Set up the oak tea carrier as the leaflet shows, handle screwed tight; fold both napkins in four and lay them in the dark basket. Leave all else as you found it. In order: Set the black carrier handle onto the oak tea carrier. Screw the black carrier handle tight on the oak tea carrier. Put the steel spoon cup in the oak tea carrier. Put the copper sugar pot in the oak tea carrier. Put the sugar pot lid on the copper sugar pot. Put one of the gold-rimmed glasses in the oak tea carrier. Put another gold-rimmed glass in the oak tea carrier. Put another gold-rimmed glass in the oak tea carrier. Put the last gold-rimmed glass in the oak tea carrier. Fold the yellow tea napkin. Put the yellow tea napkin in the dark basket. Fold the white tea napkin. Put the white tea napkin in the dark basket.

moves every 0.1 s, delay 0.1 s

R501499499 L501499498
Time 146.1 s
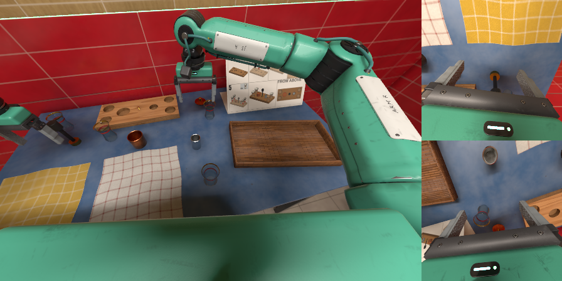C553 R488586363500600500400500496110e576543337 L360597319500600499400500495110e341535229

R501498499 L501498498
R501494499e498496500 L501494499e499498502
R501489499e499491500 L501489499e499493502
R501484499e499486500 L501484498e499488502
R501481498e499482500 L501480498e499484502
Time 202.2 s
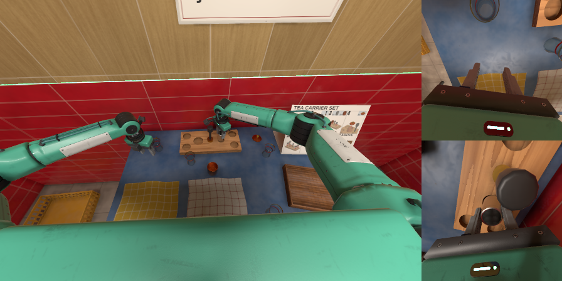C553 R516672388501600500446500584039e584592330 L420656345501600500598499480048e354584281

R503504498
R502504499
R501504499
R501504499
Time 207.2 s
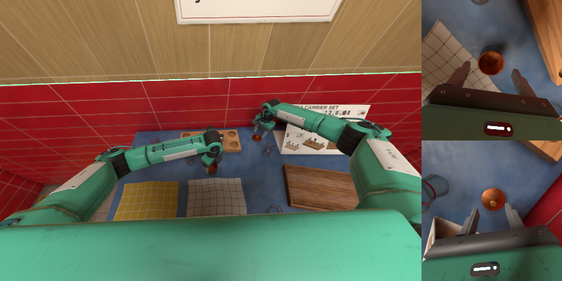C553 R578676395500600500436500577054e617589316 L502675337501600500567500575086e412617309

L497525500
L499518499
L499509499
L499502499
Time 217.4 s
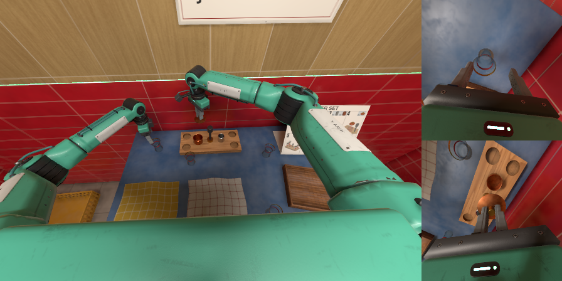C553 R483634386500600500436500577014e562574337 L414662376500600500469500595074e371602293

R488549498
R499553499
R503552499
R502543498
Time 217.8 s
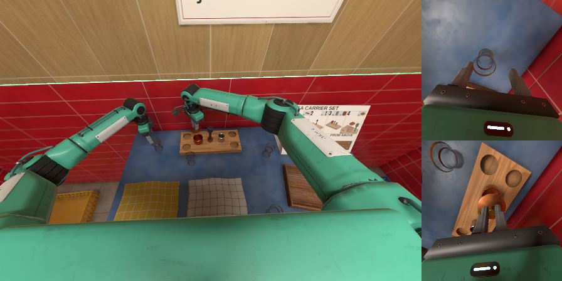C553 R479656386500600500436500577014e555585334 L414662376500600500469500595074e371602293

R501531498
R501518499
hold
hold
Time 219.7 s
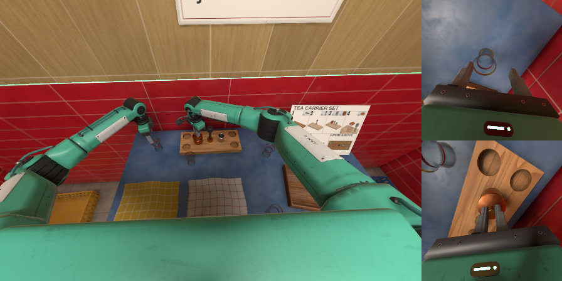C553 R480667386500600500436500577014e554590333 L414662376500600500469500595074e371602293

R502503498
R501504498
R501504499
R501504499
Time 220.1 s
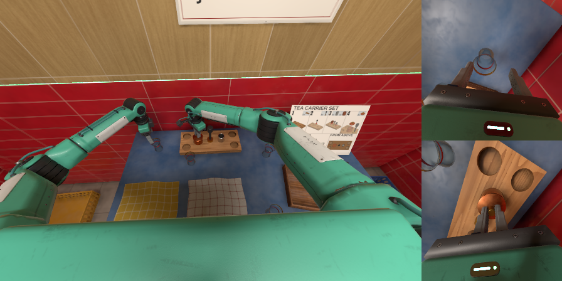C553 R481669386500600500436500577014e554591332 L414662376500600500469500595074e371602293

R501504499
R501504499
R501499499
hold
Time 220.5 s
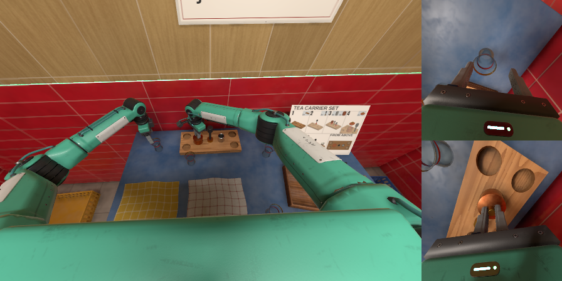C553 R481670386500600500436500577014e553591332 L414662376500600500469500595074e371602293

R501499499
hold
hold
hold
L506506495500500500510
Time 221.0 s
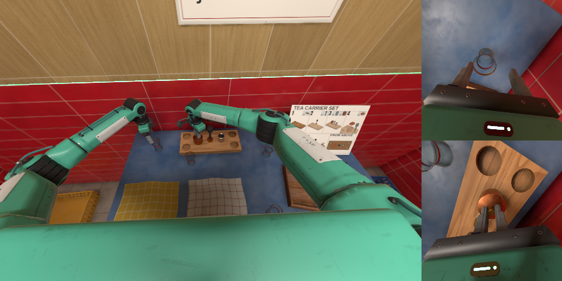C553 R481670386500600500436500577014e553591332 L414662376500600500469500595074e371602293

L510514491
L510523491
L507528494
L505526496
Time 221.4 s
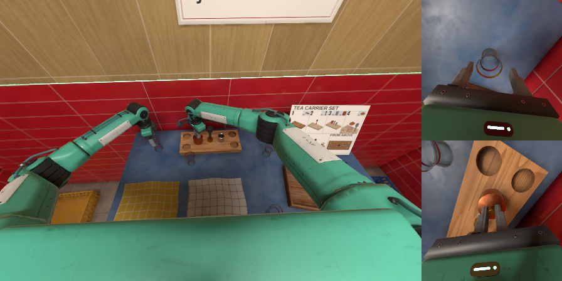C553 R481670386500600500436500577014e553591332 L417670374500600500469500595084e373606292

L502520498
L501510499
hold
hold
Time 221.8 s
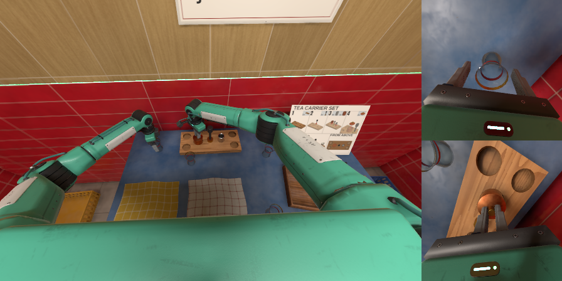C553 R481670386500600500436500577014e553591332 L418677373500600500469500595084e375608291

hold
R501499498500500500540 L501499499500500500460
R501499498500500500540 L501499499500500500460
R502499499500500500540 L501499499500500501460
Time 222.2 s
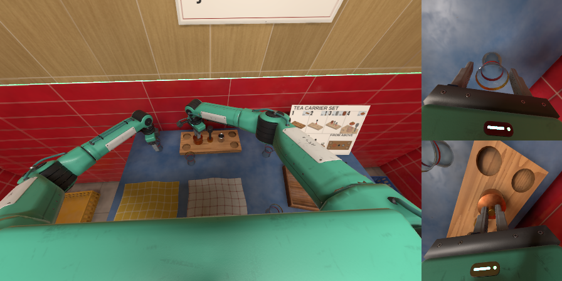C553 R481670386500600500436500577037e553591332 L418677373501600500469500595057e375608291

R502499499500500500540 L501498499500500501460
R501498499500500500528 L501499499500500500490
L501499499500500500490
R501497499 L501497499500500500490
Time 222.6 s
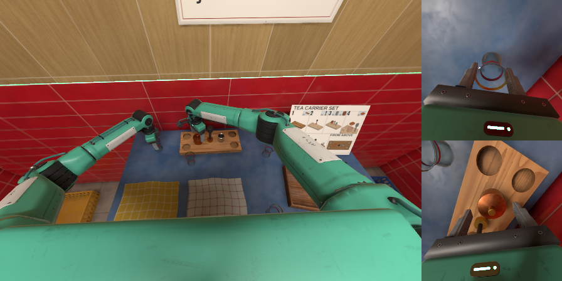C553 R481670386500600500436500577084e553591332 L418677373500600500469500595057e375608291

R502490498 L501489499
R503480497500498500500 L502480499
R511473489500496500500 L509470502
R520472479500494501500 L518465507
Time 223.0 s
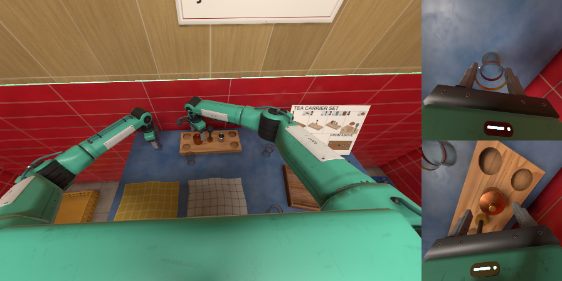C553 R483663384501600500434500575084e559588334 L420670373500600500469500595057e374606292

R530482469500493501500 L531473515
R536493462499492500500 L542487520
R538499460499491500500 L547496522
R539500462499490500500 L547498523
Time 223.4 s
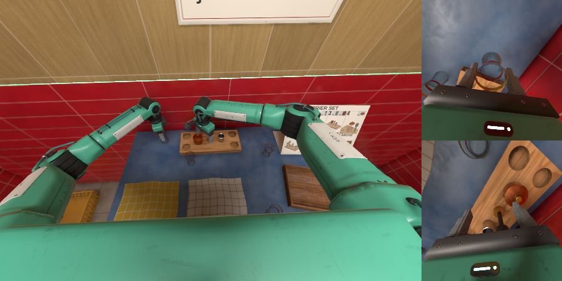C553 R495658370500600500426500567084e579586333 L435663382500600499469500595057e385605303

R542500465499490500500 L546499522
R544500467499490500500 L546498522e544495528
R547501471500490500500 L544498520
R550501476500490499500 L539499518
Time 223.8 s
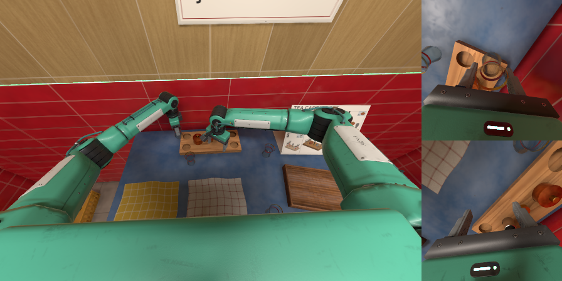C553 R514659356499600501416499555084e600584327 L454663392500600499469501595057e402604314

R551500481499489499500 L527506512
R551500484499489500500 L513511506
R551500487499490500500 L503508501
R552500488500490500500
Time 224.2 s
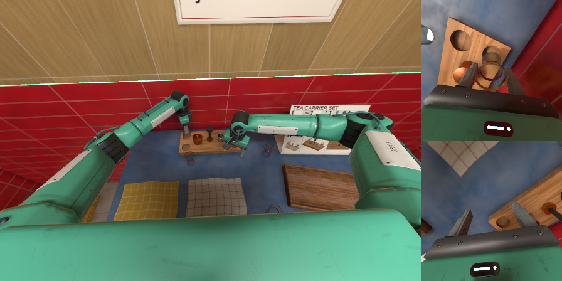C553 R535659350499600500409500541084e619581317 L461666396500600500469500595057e411604317

R552500492500490500500 L499499498
R552500496500490499500
R552500502500490499500
R551500509500490500500
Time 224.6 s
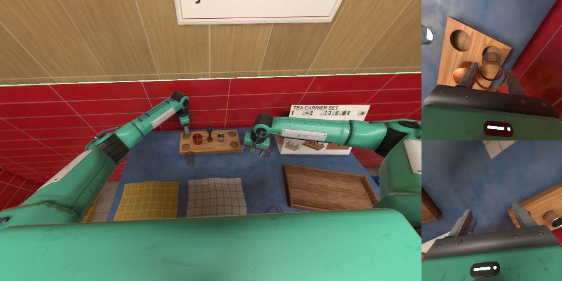C553 R558659349500600500404500527084e635577304 L461667396500600500469500595057e410604317

R548500517500491500500
R545499524500492500500
R540499527500492499500
R535500527500493499500e501495500
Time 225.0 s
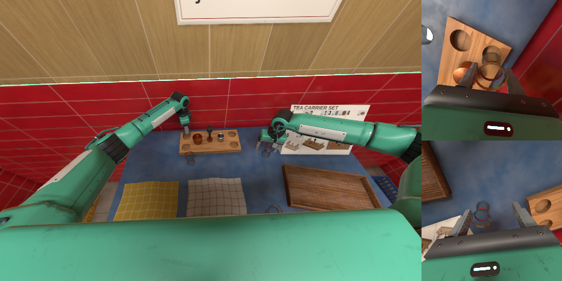C553 R578660358499600500401499514084e641574297 L461667396500600500469500595057e410604317

R524504520500495500500e498498503
R514507511
R506505503501499499500
hold
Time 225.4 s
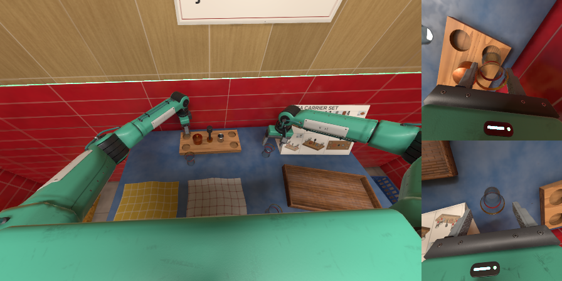C553 R585662364499600500400500509084e641574297 L461667396500600500469500595057e410605317

hold
R499499499500500500500
hold
hold
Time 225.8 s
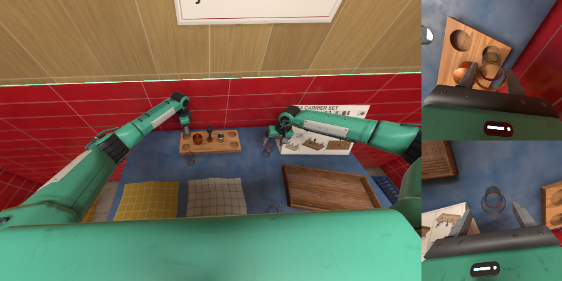C553 R586662364500600500400500509084e641574297 L461667396500600500469500595057e410605317

hold
hold
R497499498
R496499498 L497499498
hold
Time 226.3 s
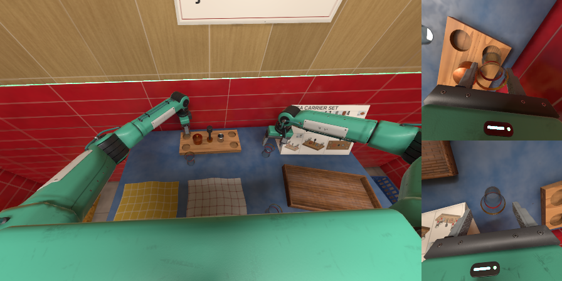C553 R585662364500600500400500509084e641574297 L461667395500600500469500595057e410605317

L498499499
hold
hold
L499499498
L497501498
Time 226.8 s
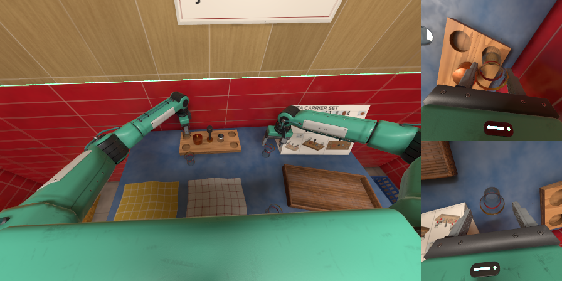C553 R585662364500600500400500509084e641574297 L460667396500600500469500595057e410605317

L496503497
L497504497
L498504498
L498504499
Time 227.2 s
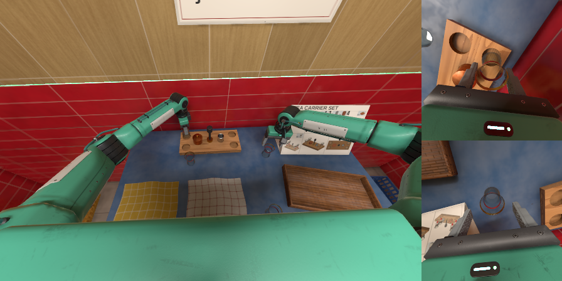C553 R585662364500600500400500509084e641574298 L460669395500600500469500595057e410605316

L499503499
L499504499
L499504499
L499504499
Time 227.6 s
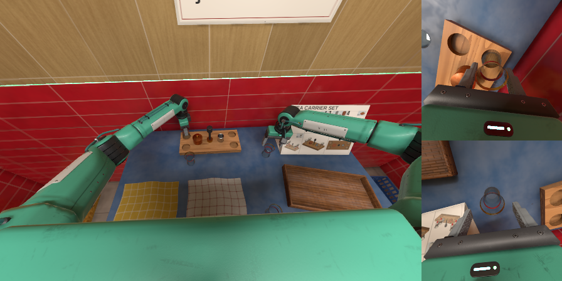C553 R585662364500600500400500509084e641574298 L459671395500600500469500595057e410606316

L499504498
L499505498
L499504499
L499504499
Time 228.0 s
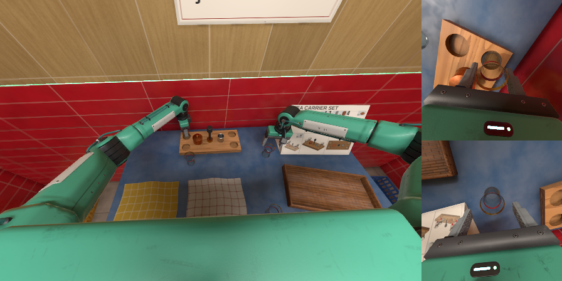C553 R585662364500600500400500509084e641574298 L459673395500600500469500595057e411607316

L499504498
L499505498
L499499499
hold
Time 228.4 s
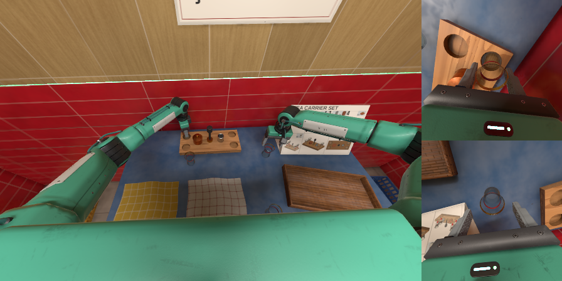C553 R585662364500600500400500509084e641574298 L459674395500600500469500595057e411607316

L499499499
hold
hold
hold
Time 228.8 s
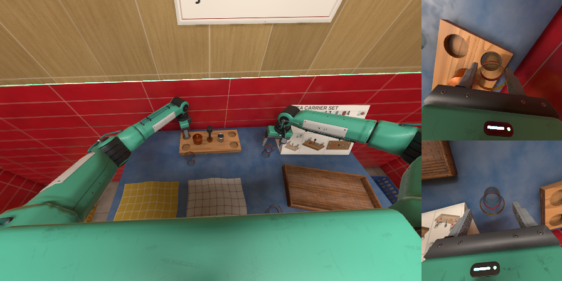C553 R585662364500600500400500509084e641574298 L459674395500600500469500595057e411607315

R499506499
R498515499
R498522498
R499524499
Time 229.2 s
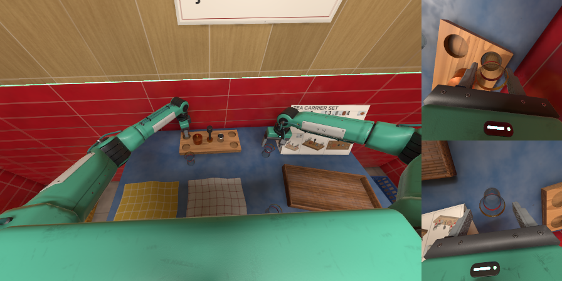C553 R584667364500600500400500509084e640577299 L459674395500600500469500595057e411607316

R499522499
R499516499
R499508499
hold
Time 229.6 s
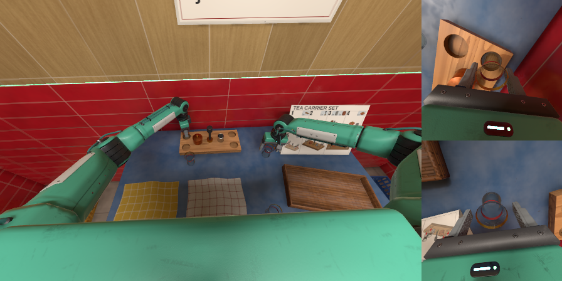C553 R585676364500600500400500509084e638580299 L459674395500600500469500595057e411607315

hold
hold
R500499499500500499460 L499499499500500500527
R500499499500500499460
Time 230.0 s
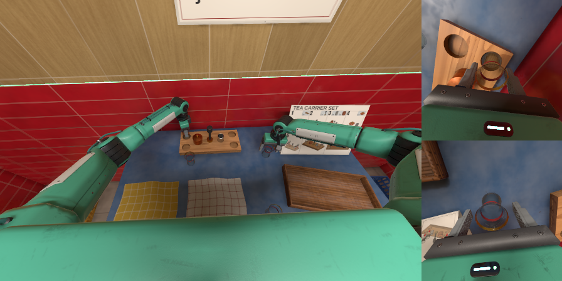C553 R585676364500600500400500509078e638580300 L459674395500600500469500595069e411607316

R499499499500500500460
R499498499500500500460
R499498498500500500490
R499498499501500500490
R499494499501500500490 L499494498
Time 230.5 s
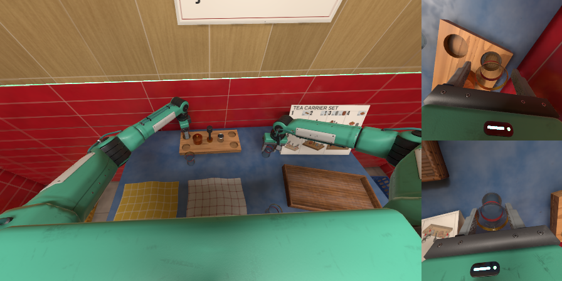C553 R585676364500600500400500509056e638580299 L459674395500600500469500595084e411607316

R499485499500500500500 L499485498
R495474501 L500473497500498500500
R487465507 L500461494500495500500
R476469514 L503462483500492500500
